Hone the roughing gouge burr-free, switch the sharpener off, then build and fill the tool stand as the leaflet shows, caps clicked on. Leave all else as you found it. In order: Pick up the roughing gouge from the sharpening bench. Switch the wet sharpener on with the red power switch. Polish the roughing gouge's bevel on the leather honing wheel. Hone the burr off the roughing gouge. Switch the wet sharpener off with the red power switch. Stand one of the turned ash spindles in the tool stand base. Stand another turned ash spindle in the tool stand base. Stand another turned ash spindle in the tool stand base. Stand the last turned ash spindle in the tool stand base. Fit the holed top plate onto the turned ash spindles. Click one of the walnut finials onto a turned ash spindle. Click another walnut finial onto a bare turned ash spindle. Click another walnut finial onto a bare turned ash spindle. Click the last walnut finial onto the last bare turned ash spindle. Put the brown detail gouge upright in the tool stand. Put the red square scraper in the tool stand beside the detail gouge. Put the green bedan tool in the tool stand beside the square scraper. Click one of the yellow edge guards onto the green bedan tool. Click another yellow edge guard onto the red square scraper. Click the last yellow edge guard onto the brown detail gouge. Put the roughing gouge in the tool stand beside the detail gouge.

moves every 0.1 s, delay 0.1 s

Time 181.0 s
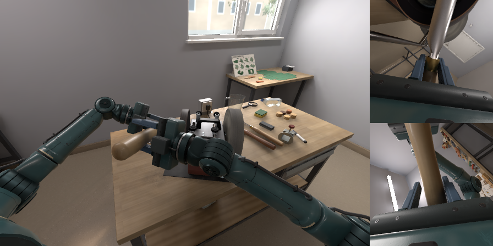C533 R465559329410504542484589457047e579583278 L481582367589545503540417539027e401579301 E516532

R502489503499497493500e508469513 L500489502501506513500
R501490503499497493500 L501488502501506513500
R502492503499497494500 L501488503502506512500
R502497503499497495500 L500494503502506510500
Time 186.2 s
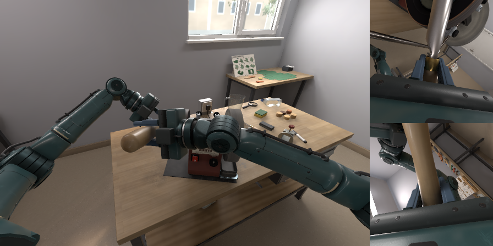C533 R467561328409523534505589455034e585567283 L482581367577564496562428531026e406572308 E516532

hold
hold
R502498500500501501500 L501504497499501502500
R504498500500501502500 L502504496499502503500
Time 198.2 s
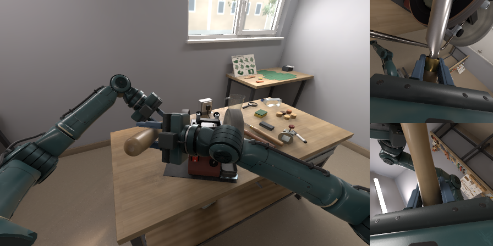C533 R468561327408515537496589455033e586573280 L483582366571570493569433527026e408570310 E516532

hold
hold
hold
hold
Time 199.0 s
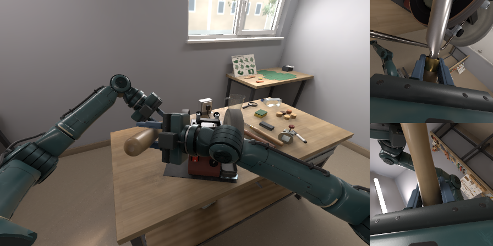C533 R468561327408515537496589455033e586573280 L483582366571570493569433527026e408570310 E516532

hold
hold
hold
hold
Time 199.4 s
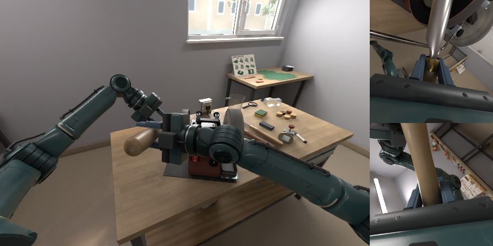C533 R468561328408515537496589455033e586573280 L483582366571570493569433527026e408570310 E516532

hold
hold
hold
hold
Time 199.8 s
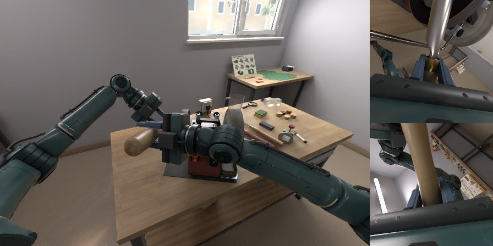C533 R468561328408515537496589455033e586573280 L483582366571570493569433527026e408570310 E516532

hold
hold
hold
hold
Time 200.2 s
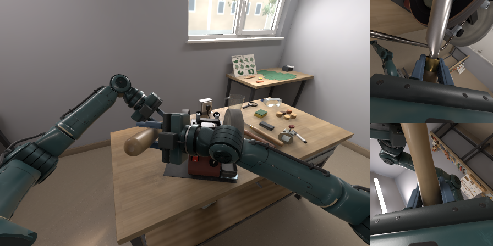C533 R468561327408515537496589455033e586573280 L483582366571570493569433527026e408570310 E516532

hold
hold
hold
R500499500500500500513
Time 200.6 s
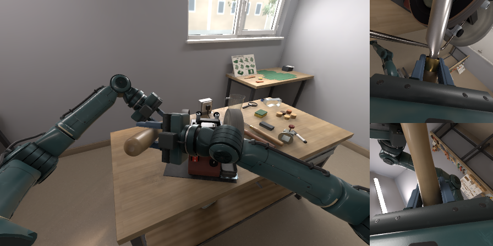C533 R468561327408515537496589455033e586573280 L483582366571570493569433527026e408570310 E516532

hold
L500506498
hold
R500499500 L500503499498501503500
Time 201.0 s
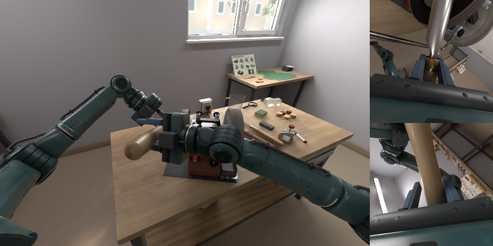C533 R469561328408515537496589455047e586573280 L483583366571570493569433526026e408570310 E516532

R501495502500500499500 L500500500499504509500
R503492503 L500497501500506515500
R504491504499499498500 L501495503502507516500
R504491504 L501493503503508516500
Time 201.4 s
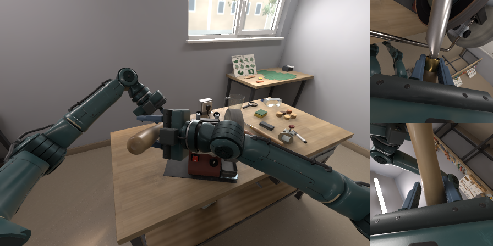C533 R469558329408516537498589455047e586570281 L483582366556582487582447521026e415564315 E516532

R503491503500499498500 L500491503503509515500
R503493502 L500491503503508513500
L500494502502505507500
R500499500
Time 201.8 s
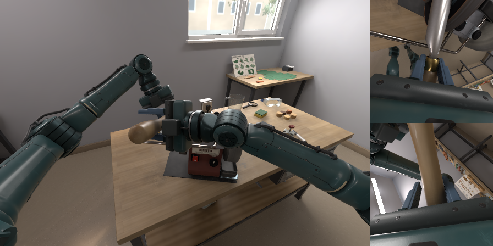C533 R470555330408518536500589455046e587566282 L484579368539591485592463511026e423557320 E516532

R499500500
R500500500500500500460
R500500500500500500460
R500500500500500500460 L500499500501500500500
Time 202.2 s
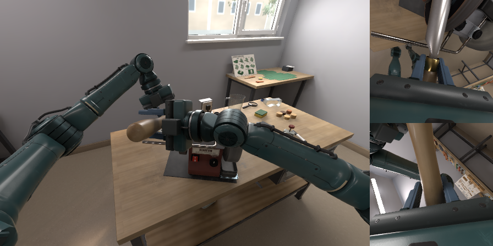C533 R470555330408518536500589455034e587566282 L484579368539591484592463511026e423557320 E516532

R500500499500500500490
R500499499500500500490
R501499499500500500490
hold
